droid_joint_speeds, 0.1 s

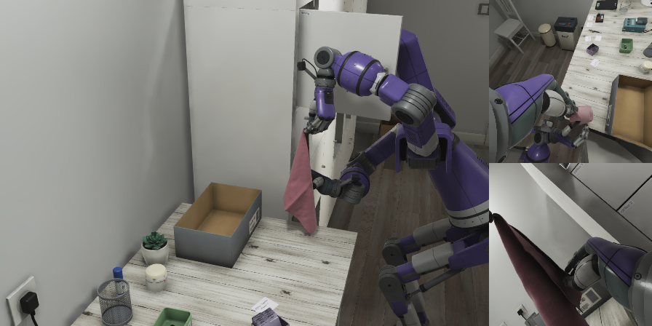R joints 84 -16 -86 84 -55 -70 160, 484 329 161, 51 86 5, 80 -49 35, 7, tips 15 35 124, 21 58 125, 4 56 125, -13 52 122. L joints 29 136 31 90 120 -109 156, 449 365 378, 46 -14 -88, 58 -70 42, 0, tips 13 -51 123, 23 -51 126, 4 -48 126, -13 -46 122. Torso joints 258. Camera 165 1802 947, 29 -86 -43, -95 -32 -1

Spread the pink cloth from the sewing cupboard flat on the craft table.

[0.00, 0.00, 0.00, 0.00, 0.00, 0.00, 0.00, 1.00, 0.002, 0.011, 0.000, 0.000, -0.022, 0.000, 0.000, -0.015, 0.000, 0.000, 0.000, 0.000, 0.00, 0.00, 0.00, 0.00, 0.00, 0.00, 0.00, 1.00, 0.000, 0.000, 0.000, 0.000, 0.000, 0.000, 0.000, 0.000, 0.000, 0.000, 0.000, 0.000, 0.000]
